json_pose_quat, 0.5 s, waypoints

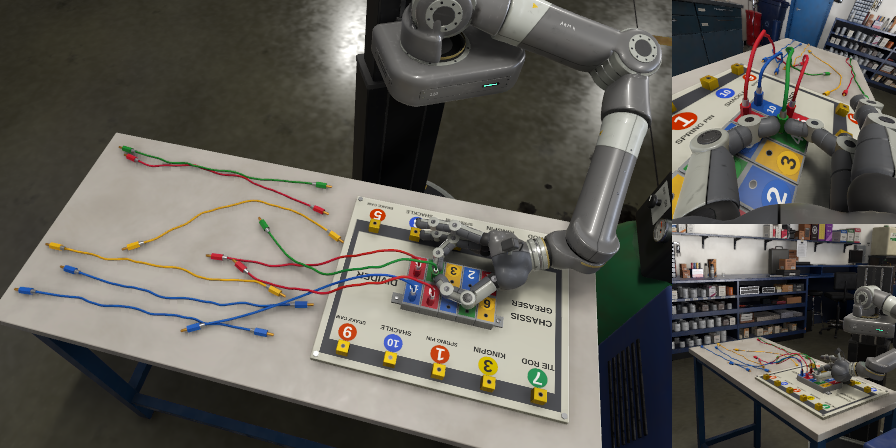R 490 -116 58, -16 -95 -28, -98 12 15, 4, tips 0 -17 160, 30 95 176, 0 10 161, -30 94 176. Base. Camera 910 -408 919, -55 12 -83, 22 97 0
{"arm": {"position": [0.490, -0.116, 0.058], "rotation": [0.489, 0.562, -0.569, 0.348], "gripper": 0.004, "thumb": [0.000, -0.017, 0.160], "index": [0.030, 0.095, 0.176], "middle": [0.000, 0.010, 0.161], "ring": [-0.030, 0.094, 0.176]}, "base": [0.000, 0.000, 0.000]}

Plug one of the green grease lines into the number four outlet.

{"arm": {"position": [0.490, -0.114, 0.056], "rotation": [0.487, 0.565, -0.570, 0.345], "gripper": 0.000, "thumb": [0.000, -0.013, 0.157], "middle": [0.000, 0.003, 0.157], "ring": [-0.030, 0.095, 0.176]}}
